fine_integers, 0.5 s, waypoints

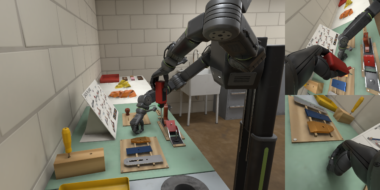R 542 15 848, -11 8 -99, 61 79 0, 2, tips 15 28 90, 15 48 91, 5 36 58, -8 34 51, -18 34 47. L 413 104 1138, -2 -2 -100, -79 61 1, 35, tips 5 -15 104, 19 -61 105, 4 -64 106, -10 -63 103, -24 -58 92. Base. Camera 415 1001 1357, 10 -96 -27, -100 -9 -3
54170,1471,84767,-9740,-28493,-669,168,1461,2773,9006,1540,4763,9142,545,3638,5766,-822,3446,5113,-1806,3359,4652,41298,10391,113770,13787,-27938,111,3517,547,-1473,10352,1861,-6147,10526,443,-6354,10564,-1037,-6257,10273,-2351,-5808,9150,0,0,0

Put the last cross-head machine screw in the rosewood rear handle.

54193,1408,85661,-9740,-28495,-669,0,1478,2992,8925,1557,4627,9084,543,3637,5744,-827,3459,5093,-1785,3386,4642,41282,10367,113864,13789,-27942,103,2044,1398,-5766,8460,1706,-3724,9621,411,-4842,10049,-965,-5668,10171,-2347,-5796,9149,8,-9,0
